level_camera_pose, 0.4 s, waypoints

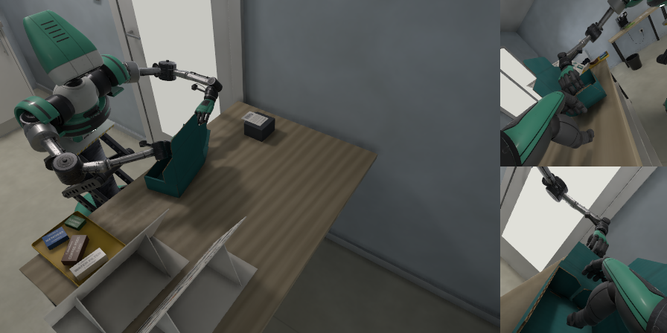R -315 1040 1218, 15 92 36, 34 -39 85, 79, tips 15 -3 124, 21 91 126, 4 91 125, -12 92 122, -28 93 108. L -257 1036 1379, -14 92 -36, 32 39 87, 41, tips 16 -28 125, 21 -80 127, 4 -87 126, -12 -93 122, -28 -93 107. Base. Camera 1931, -1 69 73, 100 1 0
R421760554515592536534461585079t500500500i500500500m500500500r500500500l500500500 L436759595486592464532539587041t500500500i500500500m500500500r500500500l500500500 B500500500

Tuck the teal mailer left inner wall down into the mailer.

R419747549513596524536473590063t500511501i500494500m500493500r500494500l501494502 L437758593485592463534539586067t499521500i500493498m500501500r500505500l500505501
